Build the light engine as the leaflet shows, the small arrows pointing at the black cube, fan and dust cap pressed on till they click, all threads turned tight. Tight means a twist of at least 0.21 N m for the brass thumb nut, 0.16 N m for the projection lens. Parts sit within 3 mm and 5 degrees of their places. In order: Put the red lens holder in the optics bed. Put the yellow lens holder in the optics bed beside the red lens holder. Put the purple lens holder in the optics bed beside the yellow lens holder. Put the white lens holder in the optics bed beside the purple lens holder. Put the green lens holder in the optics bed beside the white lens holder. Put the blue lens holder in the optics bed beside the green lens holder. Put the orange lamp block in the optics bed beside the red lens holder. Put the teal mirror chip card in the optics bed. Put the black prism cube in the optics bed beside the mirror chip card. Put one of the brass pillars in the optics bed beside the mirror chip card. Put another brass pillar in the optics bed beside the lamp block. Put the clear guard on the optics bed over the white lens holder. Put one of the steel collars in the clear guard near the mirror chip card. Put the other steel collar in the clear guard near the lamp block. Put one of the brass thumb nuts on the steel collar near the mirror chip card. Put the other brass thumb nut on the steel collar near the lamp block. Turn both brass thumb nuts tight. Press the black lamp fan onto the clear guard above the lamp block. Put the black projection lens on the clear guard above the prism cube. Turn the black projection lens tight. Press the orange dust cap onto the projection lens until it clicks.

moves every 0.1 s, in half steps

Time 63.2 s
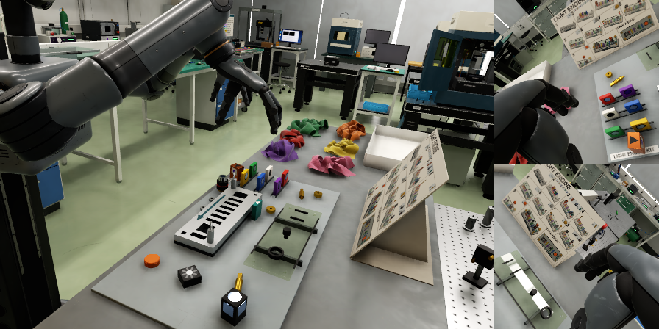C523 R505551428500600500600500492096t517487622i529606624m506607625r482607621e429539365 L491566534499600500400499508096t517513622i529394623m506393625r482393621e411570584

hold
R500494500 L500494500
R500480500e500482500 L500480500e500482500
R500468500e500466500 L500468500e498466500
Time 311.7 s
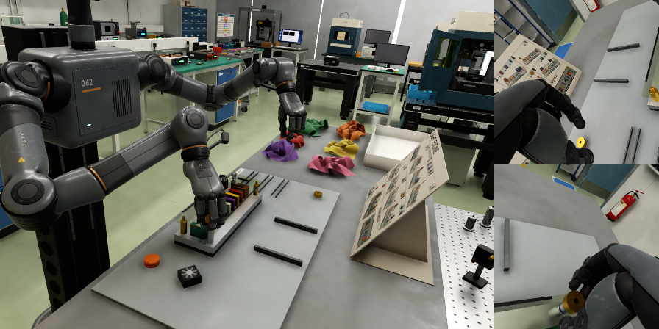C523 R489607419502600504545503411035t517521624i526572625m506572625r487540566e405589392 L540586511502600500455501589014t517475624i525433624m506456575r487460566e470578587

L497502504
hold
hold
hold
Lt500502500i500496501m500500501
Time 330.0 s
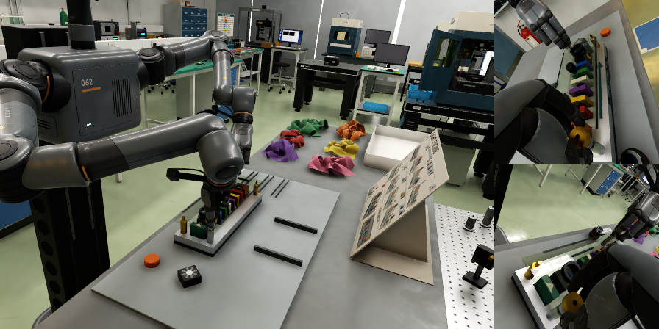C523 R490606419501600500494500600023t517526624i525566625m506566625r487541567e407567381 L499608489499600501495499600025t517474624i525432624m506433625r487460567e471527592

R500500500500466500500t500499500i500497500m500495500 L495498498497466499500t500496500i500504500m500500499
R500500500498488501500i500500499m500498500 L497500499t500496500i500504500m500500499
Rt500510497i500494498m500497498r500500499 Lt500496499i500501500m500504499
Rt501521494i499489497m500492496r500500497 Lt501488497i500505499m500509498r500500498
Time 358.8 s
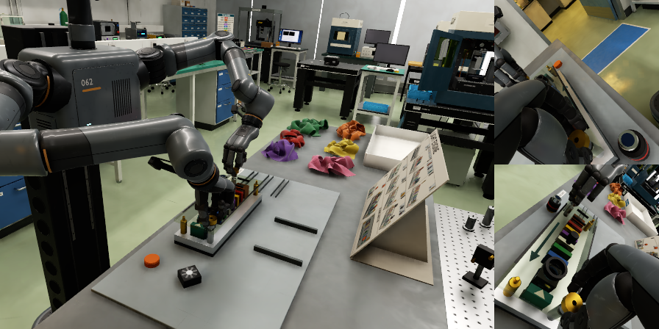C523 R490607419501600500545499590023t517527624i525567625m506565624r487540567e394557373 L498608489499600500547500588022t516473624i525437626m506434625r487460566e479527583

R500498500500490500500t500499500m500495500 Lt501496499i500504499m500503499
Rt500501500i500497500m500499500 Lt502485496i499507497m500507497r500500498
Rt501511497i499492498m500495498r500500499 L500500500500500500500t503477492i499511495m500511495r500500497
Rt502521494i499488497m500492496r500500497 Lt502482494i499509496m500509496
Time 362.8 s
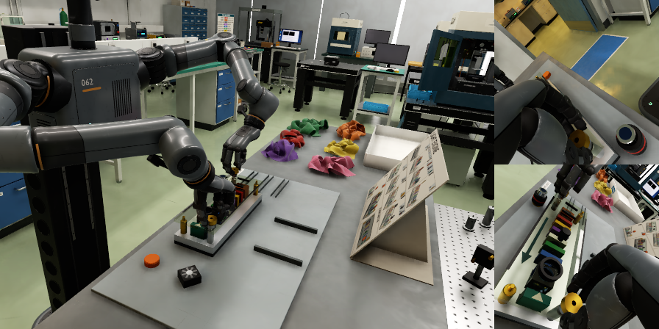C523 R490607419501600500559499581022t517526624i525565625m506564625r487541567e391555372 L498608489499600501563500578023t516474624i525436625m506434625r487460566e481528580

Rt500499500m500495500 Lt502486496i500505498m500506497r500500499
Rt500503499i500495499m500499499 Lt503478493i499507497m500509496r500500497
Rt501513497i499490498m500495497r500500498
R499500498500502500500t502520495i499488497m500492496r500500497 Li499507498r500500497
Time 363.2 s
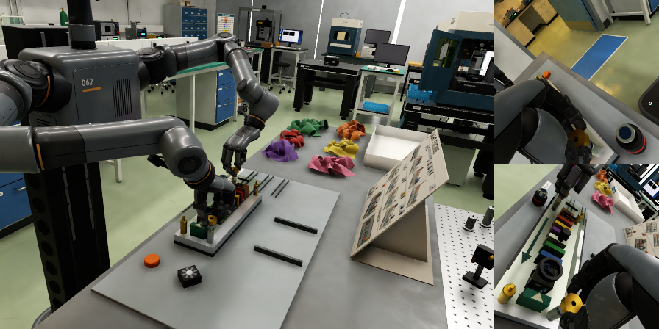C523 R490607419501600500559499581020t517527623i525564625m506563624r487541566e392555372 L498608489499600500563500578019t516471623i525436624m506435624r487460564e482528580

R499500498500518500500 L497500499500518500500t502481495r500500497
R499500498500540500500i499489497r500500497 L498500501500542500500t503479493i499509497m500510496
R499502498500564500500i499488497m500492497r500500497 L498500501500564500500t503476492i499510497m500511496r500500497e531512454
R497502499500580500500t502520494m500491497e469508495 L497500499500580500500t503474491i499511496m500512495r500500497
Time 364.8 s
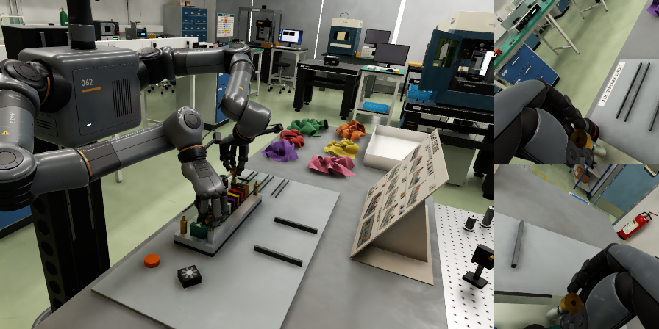C523 R489607419501600500560499420024t516525623i525566625m506565624r487542558e404571380 L499608489499600501555501416024t518475624i525435624m506434624r487459558e495534548

R500500500501484502500t500493500i501508500m500508500r500499503 L500500500500486500500t499506499i501493500m500494500r500500503
R501500502501462502500t501495500i501506500r500499505 L500500500500462500500m500494500r500501506
R500500500500438500500t501498500r500499506e449470469 L501500502499436498500t499503500
R498500501500416500500r500499505 L499500503499414498500i500498500r500500505
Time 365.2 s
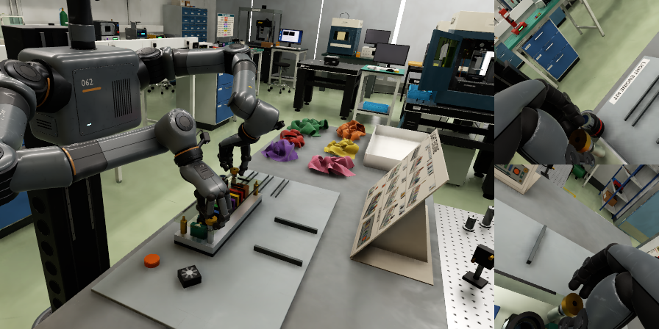C523 R489607419500600500583500444036t517520623i526573625m506572624r487541564e398568377 L499608489500600501580501440036t517480623i526428624m506428624r487460564e494534550

R497498499500402500500t500501500 L498498501500402500500r500500503e489492550
R499498498502400499500r500500502 L498498501500400500500t500499500
R500500500502400499500 L499498503498400501500r500500501
R500498500502402499500 L499500503498402501500r500500501e475488571
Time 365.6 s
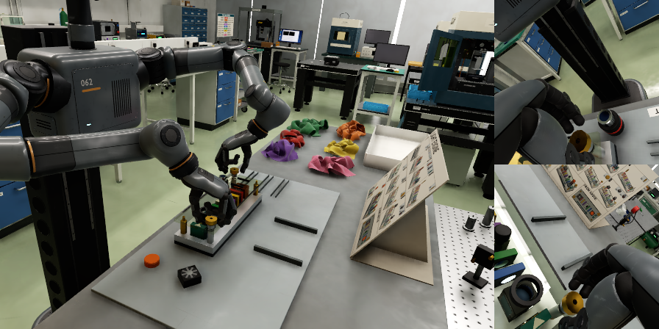C523 R489607419500600499599500515035t517521623i526573625m506572624r487540566e386559371 L498608489499600501600500510035t517479624i526428624m506427624r487460566e491533562

R500498500502404499500t500505500i499493499m500495500e496452493 L501500502498404501500t500495500i500504500m500505500
R501498497503406501500 L500500500500406500500
R501498497503414501500m500495500 L498500501498412501500t500495500i500504500
R503496501502428499500t500504500i500498500m500495500 L498500501497426499500t500496500i500504500m500505500
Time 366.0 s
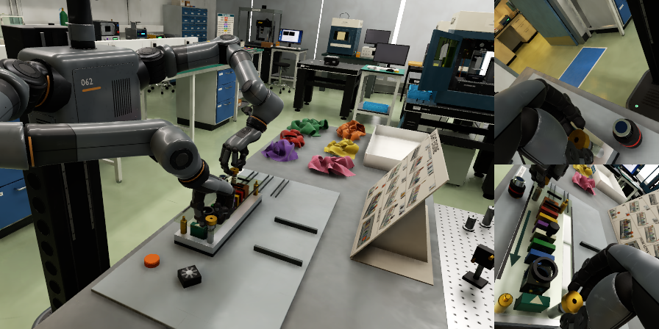C523 R489607419500600500570500572025t517525623i525567624m506567624r487540566e388552371 L498608489499600501572500569026t517474624i525432624m506432624r487460567e484529576

R501498502502448499500t500504500i500501500m500495500 L498498501497448499500t500496500i500504500m500505500
R498498501503474501500t500504500m500495500 L497498499498474501500t500496500i500504500
R498500501501492502500t500499500m500495500 L497500499500492500500t500501500i500504500m500499500
R500500500t500503499i500498500m500499499 Li500505500
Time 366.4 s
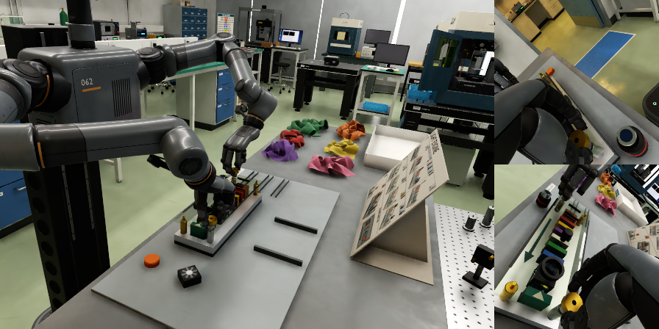C523 R489607419500600500556499583022t517527624i525568624m506563625r487540566e392554372 L498608489499600500559500581023t517474624i525436625m506434625r487460567e481528582

Rt501513497i499493499m500494498r500500498 L500500500t500498499i500501500m500501499
Rt502523493i499489497m500491495r500500497 Lt501490498i500502499m500505499r500500499
Rt503524492i499489497m500489495 Lt501484496i500505498m500508498r500500497
Rt502517495i499491498m500491497r500500497 L503502501t501482495i499507497m500508497
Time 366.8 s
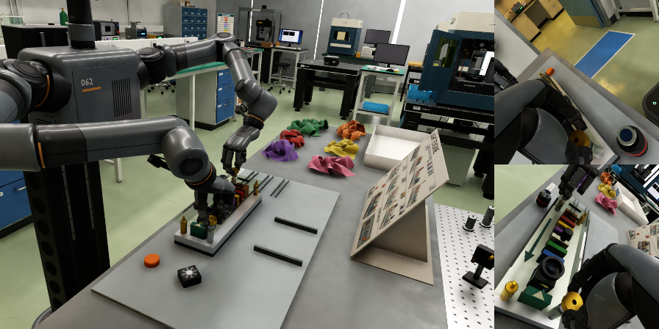C523 R489607419500600500556500583018t516530623i525566624m506562624r487540564e393554372 L498608489499600500559500581020t517472623i525437624m506436625r487460565e481528582

R498500501m500491497r500500497 Lt501481494i499508497m500509496r500500497
Lt501479494i499510497m500510496r500500497
Rt503520494i499490497m500490496r500500497 Lt502477493i499511497m500511496r500500497
Rt503522492i499488496m500489495 Lt502475491i499512496m500513495r500500497
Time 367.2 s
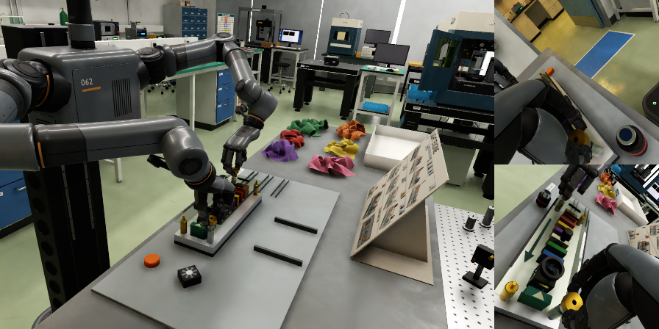C523 R489607419500600500556500583018t516530623i525566625m506562625r487540561e392554372 L498608489499600500559500581018t517471623i525437624m506435624r487460562e481528582

R498500501500502500500t504525491i499487496m500487494r500501497 L502500499500502500500r500500497
R498500501500518500500 L502500499500518500500e510498484
R500502500500542500500r500501498 L500500500500542500500r500499498
R500502500500566500500r500501499 L502502499500564500500
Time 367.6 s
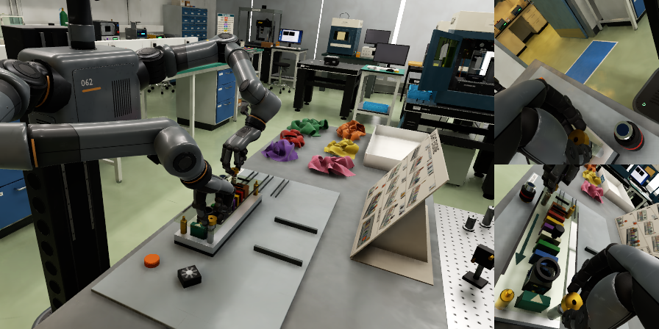C523 R489607419500600500572500569017t516530623i525565624m506562624r487542557e390553371 L498608490499600500574501567018t517470623i525437624m506435624r487459558e483528579

R498502501500580500500 L501502497500580500500
R498502501500588500500 L501500497500590500500r500499499e538518432
R498502501500592500500e489528501 L501502497500594500500
R498502501499594498500 L499502498500596500500e529510428
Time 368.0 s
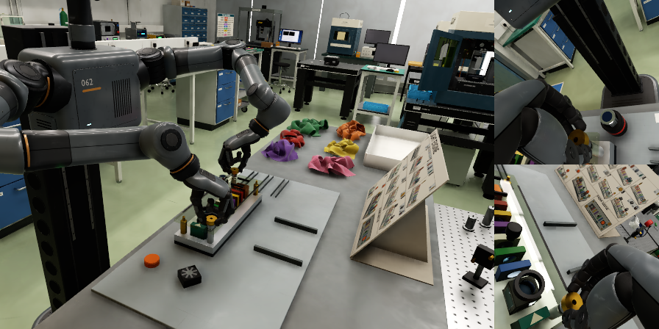C523 R489607419500600500599500511017t516530623i525565624m506562624r487542557e385554371 L499608490499600499600501508018t517471623i525437624m506436624r487458557e490532566

R498502501499598498500 L498500496502600499500r500499499
R500502500499602498500 L498500496502602499500
R500502500500604500500 L498502496501602502500e513504440
R500500500500598500500t502515496i499493498m500493497 L498502496501596502500t500485495i500507498m500507497
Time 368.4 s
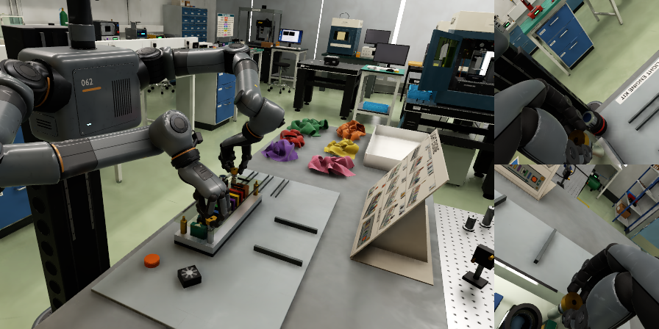C523 R489607419501600501581500441017t516530623i525565624m506562624r487542557e394564374 L499608490499600500579501439018t518471623i525438624m506436624r486457557e494534552

R500500500498580501500t500503500i500499500m500499500 L496500497502580499500t500497500i500501500m500501500
R500500500496556502500t500499500i500501500m500501500 L496500497502556499500t500501500i500499500m500499500
R498502501498528501500t501499500i500502500m500501500 L497502499500528500500t500501500i500498500m500498500
Rt501499500i500503500m500502500 L497502499500510500500t499501500i500498500m500498500
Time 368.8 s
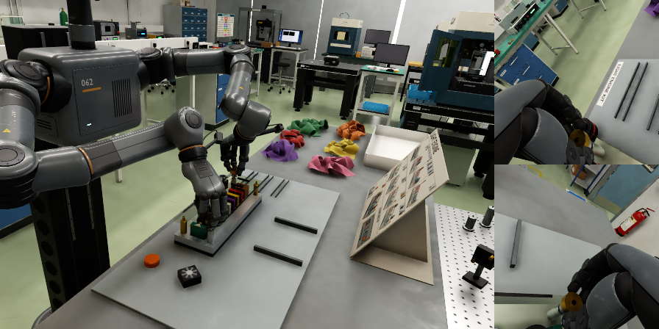C523 R489607419501600501557500418021t515527624i525567625m506564625r487542557e404569380 L499608489499600500555501416022t518474624i525436624m506435624r486457557e495534548

Rt501498500i500503500m500502500 Lt499502500i500498500m500497500
R500500500498494501500t501493500i501507500m500509500r500499503 L497500499502496499500t499506499i501493500m500494500r500501503
R500498500498482501500i500505500r500499505 L498500501500484500500t499506499m500494500r500502506
R500498500500466500500t501496500i500502500r500499505e473480482 L500498500500470500500r500503507
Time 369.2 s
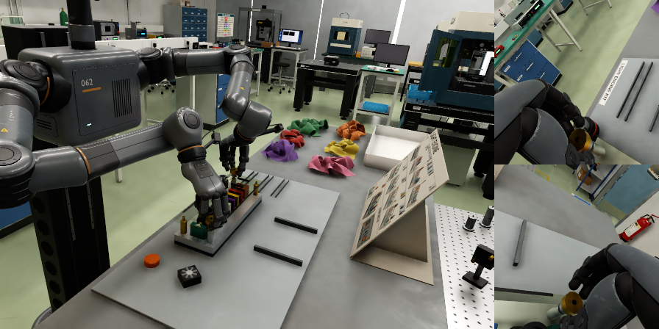C523 R489607419500600500564500423035t517521624i526573625m506572625r487541561e403569379 L499609489499600500561501420034t517479623i526429624m506429624r487459561e495535548

R499500498502450499500t500499500m500502500r500499506 L501498502500456500500t499501500r500501506
R500500500502444499500t500507500i500496500m500495500r500499505 L498498501500452500500t500495500i500503500m500505500r500500505e498498514
R500500500500452500500i500495500 L498500501500458500500m500505500
R500498500500466500500m500495500r500500502 L500500500500470500500m500505500r500500502
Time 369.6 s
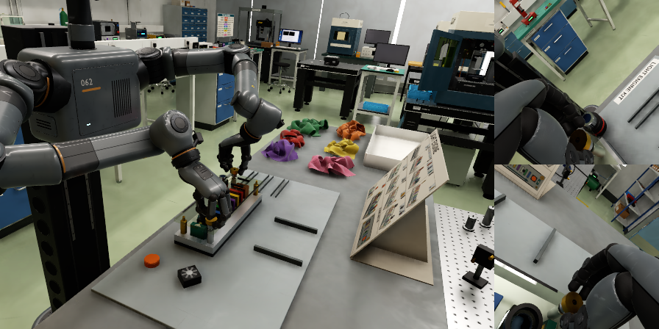C523 R489607419500600500587500451026t517526624i526569625m506568625r487540566e395564375 L499608489499600501582501443028t517476623i526431624m506432625r487460566e494534551

Rt500505500i500495500m500495500 Lt500497500i500503500m500505500
Rt500499500i500495500m500495500 L501500502500496500500t500497500i500503500m500505500
Ri500495500m500495500 L500500500i500503501m500505500
Rt500504499i500499499m500499499 Lt500502501i500503501m500500499
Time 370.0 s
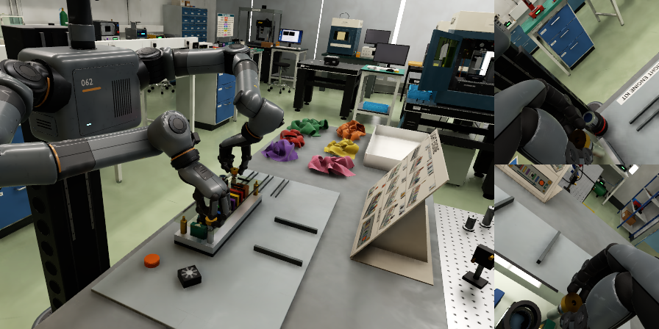C523 R489607419501600500589500454022t517526624i525565625m506564625r487540567e393564374 L499608489499600501585501447023t517474623i525434625m506435625r487460567e494535552

Rt501516496i500495498m500495497r500500498 Li500504500m500499499
Rt502525492i499490497m500491496r500500497 Lt500502500i499506499
R500500500500510500500t503527490i499487496m500489495 L500500500500510500500i499506500
R500500500500524500500t503525491r500500497 L500500500500524500500t500495499i500502499m500501500
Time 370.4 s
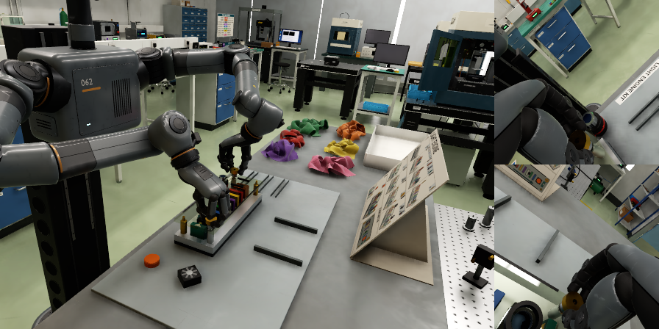C523 R489607419501600501586500450018t516530623i525566624m506564624r487540564e394564374 L499608490499600501582501442024t517476623i525438625m506434624r487460567e494535552

R502500499500540500500i499487496m500489495r500500497 L502500499500540500500t501485497i500506498m500505498r500500498e502494481
R501500497500550500500t503521493i499489497m500490496e544514521 L501500497500550500500t502479494i499508496m500508497r500500497
R499500498500548500500t502509498i500496499m500496499r500500501 L499500498500548500500t501485496i500505498m500505498r500500498
R499500498498538501500t501500500i500501500m500501500r500500502 L497500499500538500500t500497499i500497500m500498500r500500501
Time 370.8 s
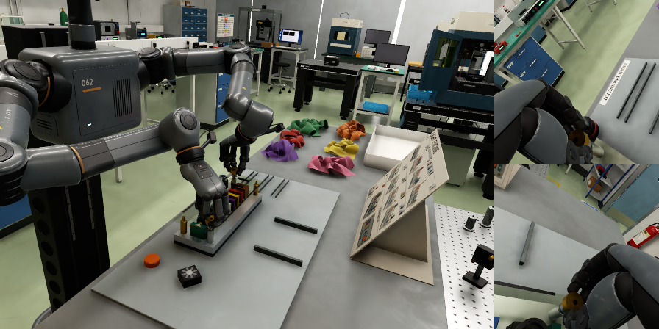C523 R489607419501600501565500424019t515529623i525565624m506564624r487540562e401567378 L499609489499600500558501419018t518472623i525438624m506436624r487460564e495534548

R499500498498522501500t501499500i500502500m500501500 L497498499500522500500t499506501i501491501m500492501r500500502
Rt501499500i500502500m500502500 Lt499508500i501490500m500491501r500500502
R500500500500502500500t501499500i500502500m500503500 Lt498508501i501492500
Rt501496500i500504500m500506500 Lt499504500
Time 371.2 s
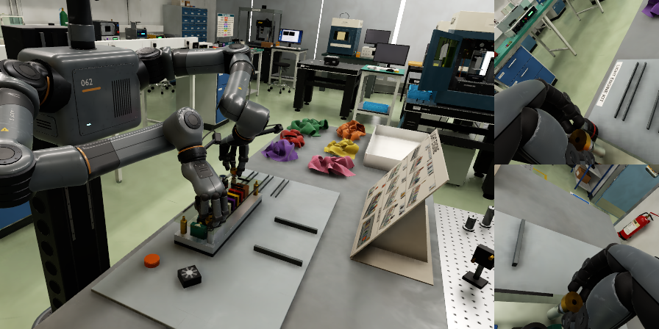C523 R489607419501600500560500420024t516527623i525568625m506566624r487540564e404569379 L499608489499600500553501415036t517479624i526428624m506427625r487460567e495534548

R500500500500490500500t501494500i501506500m500506500r500500502 L500500500500490500500i500499500
R500500500500476500500i500503500m500505500 L500500500500476500500t500499500m500501500
R500500500500460500500r500500502 L500500500500460500500m500501500
R498498501500448500500t500503500i500499500m500499500r500500502 L498500501500450500500t500498500i500501500m500502500
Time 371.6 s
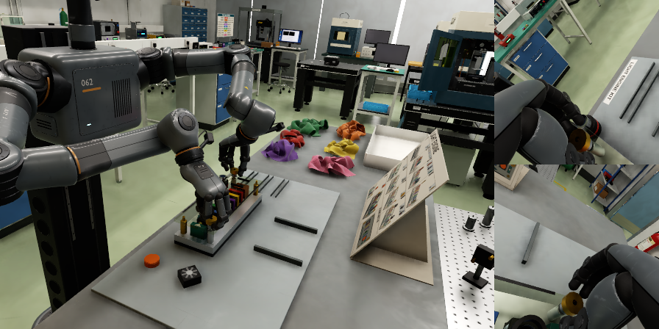C523 R489607419500600500576500435034t516521623i526572625m506572624r487540566e400567377 L499608489499600500570501428035t517479624i526427625m506428625r487460567e495535549

R497498499502452499500t500506500i500496500m500496500e458476478 L499500503500452500500t500495500i500505500m500505500
R500498500502462499500i500496500 L501500502500462500500t500495500m500505500
R500500500500478500500t500505500i500496500m500496500 L500500500500478500500t500495500i500505500m500505500e498492505
R500500500500492500500t500504500i500496500m500496500 L500500500t500496500i500505500m500505500
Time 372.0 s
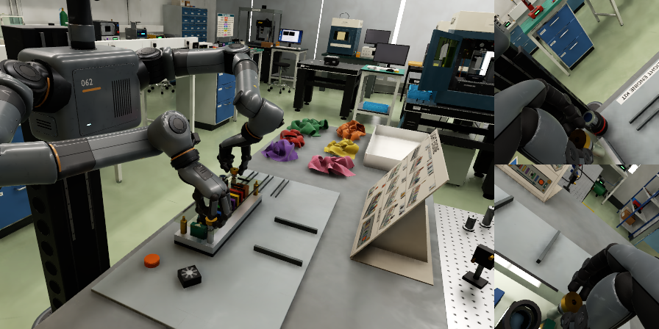C523 R489607419500600500589500454025t516526624i525568625m506568624r487540567e394563374 L499608489499600501584501446026t517475624i525432625m506433625r487460567e494534552

Rt500499500i500496500m500496500 Lt500501500i500504500m500505500
Ri500495500m500496500 Li500505500m500505500
Ri500501500m500496501 Li500505500m500500499
Ri500501500m500496501 Lt500492498i500502499m500503498r500500499
R498502501500504500500t501504499i500497499m500499499 L502500499500504500500t501482496i500506498m500507497r500500497
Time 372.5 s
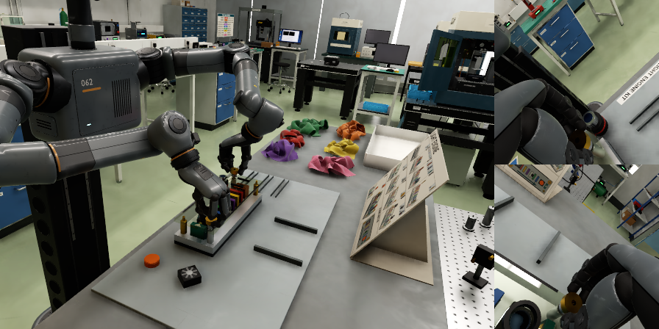C523 R489607419501600500589500454023t516525624i525567625m506563625r487540567e393563374 L499608490499600501585501447022t517475624i525437625m506436624r487460567e494534552

R498502501500516500500t502516496i499490498m500494497r500500498 L502500499500516500500t503473491i499511495m500512495
R499500503500532500500t502521494i499488497m500492495r500500497 L500500500500532500500t503472490i499514495m500514494r500500497
R501500502500546500500t503522494i499488497m500490496 L500500500500546500500i499514495m500514494r500500497
R500500500500550500500t502513497i499493498m500494498r500500499 L500498500500550500500t501484496i499508498m500509497r500500499
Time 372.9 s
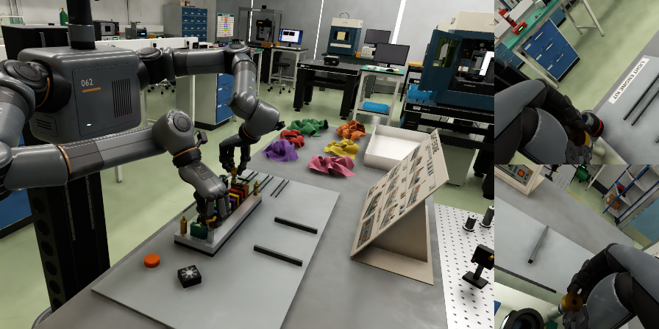C523 R489607419501600501577500437018t515528623i525564625m506563624r487540564e398566376 L499608489499600500571501430018t517471623i525437624m506437624r487460563e495535550

R500500500500544500500t502502500i500499500m500499500r500500502e539512521 L498498501500544500500t500498500i500501500m500501500r500500501
R500500500498532501500t502498500i500501500m500501500 L500500500500532500500t500501500i500499500m500499500r500500502
R498500501498516501500t502498500i500502500m500502500 L500500500t499501500i500498500m500498500
Rt502498500i500503500m500503500 Lt499502500i500498500m500498500
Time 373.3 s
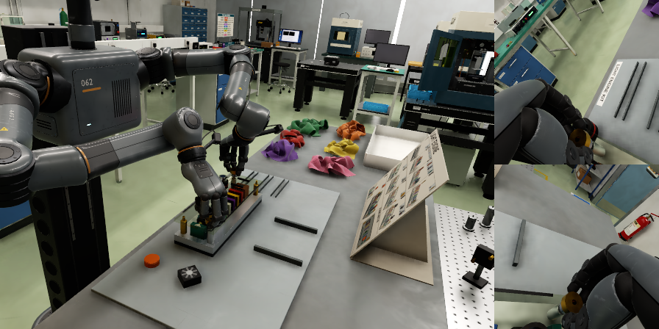C523 R489607419501600500560500420023t515526623i525567625m506565625r487540566e404568379 L499608489499600500553501415022t518473624i525435624m506435624r487460564e495535548

Rt501497500i500503500m500503500 Lt499502500i500497500m500497500
R500498500500492500500t500495500i501506500m500508500 L498500501500492500500t500506500i501494500m500493500r500500501
R500498500500470500500t500496500m500506500 L498500501500470500500t500505500m500493500r500500502
R502500499500444500500i500503500 L500500500500444500500t500503500i500496500m500496500e497492513
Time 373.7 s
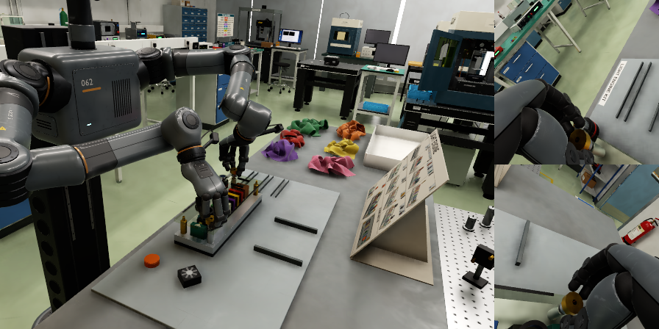C523 R489607419500600500567500426033t516522623i526572625m506571625r487540566e402567378 L499608489499600500561501421032t517478624i526430624m506429625r487460565e495535549

R499500498502420499500t501499500 L500498500500422500500i500498500r500500502
R499500498503404501500e426458468 L499498503500406500500
R498498501500398500500 L497500504500398500500
R499498503502398499500 L499500503500398500500
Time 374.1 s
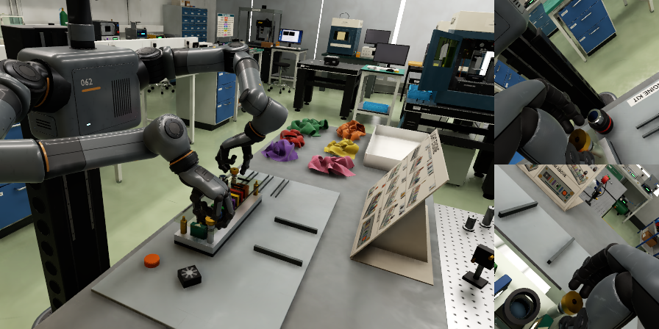C523 R489607419500600500599500483035t517521623i526573625m506572625r487540566e388560372 L499608489500600501597501474035t517479624i526428624m506428625r487460567e493534557

R500498500502400499500 L499500503498402501500e477490570
R503496496502402499500e494446492 L498500501498404501500
R501498497502406499500 L497498499498408501500
R502496499502410499500 L498498501500410500500
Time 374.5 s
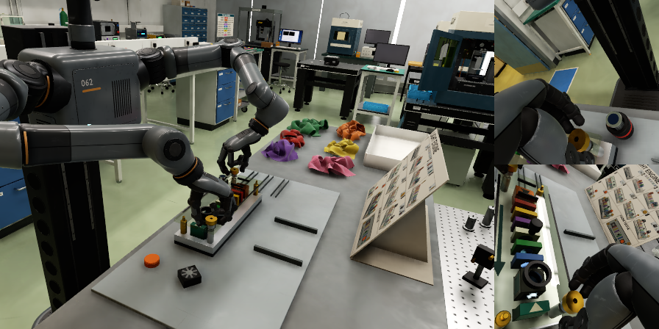C523 R489608418500600499585501553035t517521623i526573625m506572625r487540566e387550370 L498608489499600501590500544035t517479624i526428624m506428625r487460567e487531571

R501498502503406501500 L498500501500406500500e457476566
R501498502503402501500t500502500i500497500m500498500 L498502501499402498500t500497500i500501500m500502500
R502496504503404501500t500504500i499494500m500495500 L500500500499406498500t500495500i500504500m500505500
R502498504503412501500t500504500m500495500 L498500501497414499500t500495500
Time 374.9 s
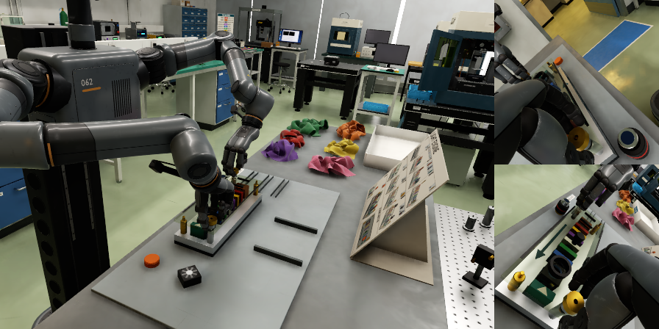C523 R489607419501600500539500592033t517522623i526571625m506571625r487540566e398553374 L498609489499600502547499588033t517478624i526428624m506429625r487460567e478526584

R501498502501422502500t500504500i499494500m500495500 L497500499497424499500t500495500i500504500m500505500
R501498502500432500500t500503500i499494500m500495500 L496498497497434499500t500496500i500504500m500501500
R500498500500450500500t500503500i499494500m500495500 L496498497497452499500t500496500i500499500m500499500
R500500500499476503500t500499500i500498499m500495500 L495498498499478498500t500496500i500499500
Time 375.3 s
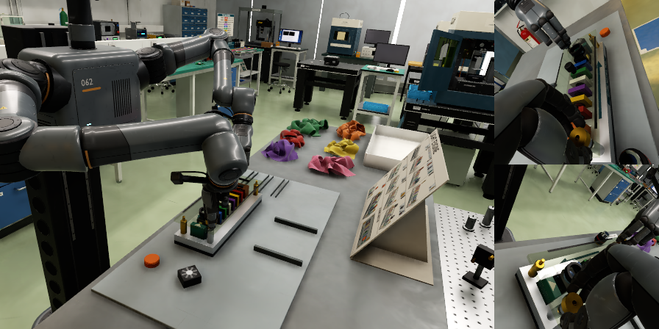C523 R489607419501600501483500598022t517526623i525565626m506564625r487540566e410556379 L498608489499600501492499600023t517472624i525432625m506433625r487460567e472526591

R500500500499494503500m500495500 L496500500499494498500t501488497i500506499m500507498r500500499
Rt501513497i499490497m500495498r500500499 L499500498t503475491i499514497m500514495r500500497
Rt503529490i499483495m500489494r500500497 Lt505464483i498520494m500520492
R498500496500512500500t504534487i498481493m500487492 L499500498500512500500t505463482i499519493r500500497
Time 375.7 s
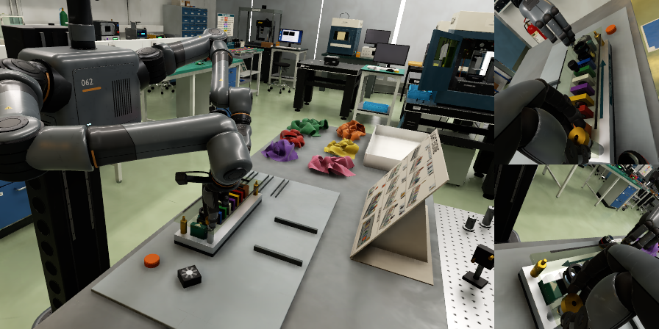C523 R490607419500600500480500598019t517527623i525564625m506562625r487540566e411556380 L498609489499600500489500599019t516470623i525434625m506435624r487460565e471526592

R498500496500534500500t504531488m500487493r500500497e469492482 L499500498500536500500t506462481i498520493m500519492r500500497
R498500496500558500500t504527490i499483494m500489494r500500497 L499500498502558499500r500500497
R499500498500574500500t506531488i498482493m500486493 L499500498502574499500t506463482r500500497e535516467
R499500498499582498500t509536484i498479492m500483492r500500497 L496500497501584502500r500500497
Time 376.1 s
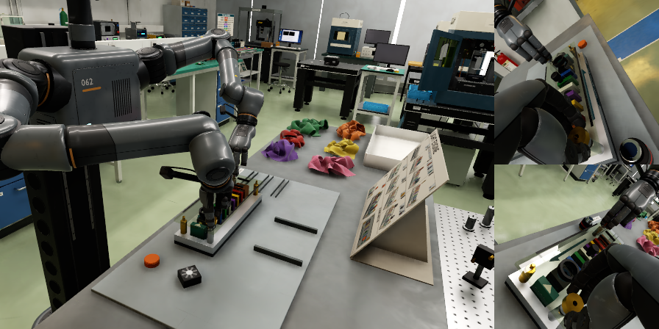C523 R489607419500600500517500599018t513528623i525563625m506562624r487540561e402555375 L498609490500600501526499596017t517468623i525434625m506436624r487460561e475526587

R500500496499590498500t510537483i498478491m500482491r500500497e429472473 L496500497501590502500
R500500496500594500500 L496500500501594502500r500499497
R500500496499596498500r500501498 L496500500501596502500
R498502496499594498500e455496491 L496500500501594502500
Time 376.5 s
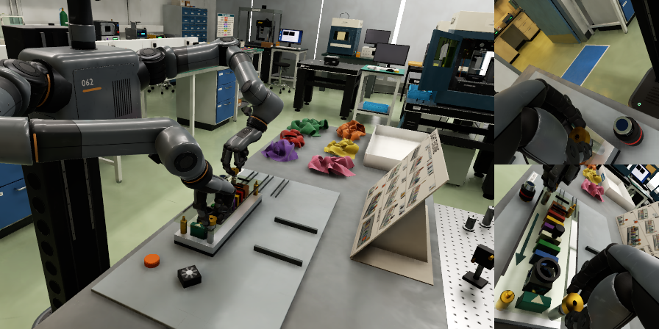C523 R490607419500600499574501567016t512529622i525563625m506561623r487541558e389549371 L499608489500600500581500559017t519468623i525434625m506437624r487459557e485532576

R496500500501588497500e465538497 L494500501501590502500r500499499
R496500500501578497500t514536484i498476491m500485493r500501499e479558504 L493500504503578501500
R497498499501566497500t516537483 L493500504502564499500t500463481m500515492r500499499
R494498505499540498500i498475490m500488494r500501499 L494498505502540499500
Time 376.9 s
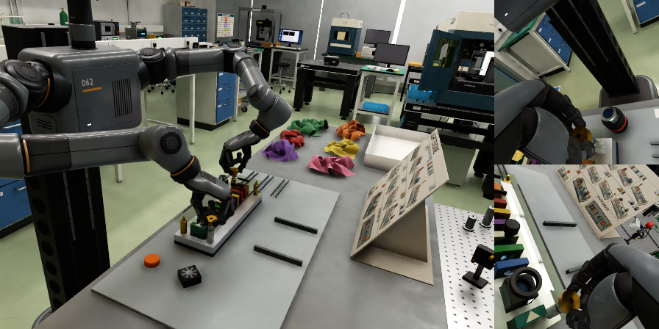C523 R490607418500600501598500522011t512531622i525564625m506554621r487542557e384557371 L499608488499600500599501512015t523469623i525434625m506439624r487458557e491535564

Ri498472488m500499499r500501499 Lt496463482i498521492m500513494
hold
R499498512i498471487m500500501 Lt495464482
hold
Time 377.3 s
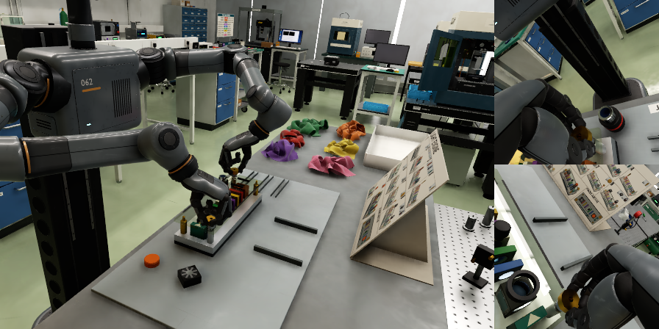C523 R489607417501600500599499510010t513532622i525565626m506551619r486543556e384558371 L499608488499600500600501501015t523469623i525434625m506440624r486457556e492536563

L496500509500506500500t494463481
L496498509501516502500
Rt514535483m500500501 L496498509501528502500t494463481
R496498511 L495498507500532500500
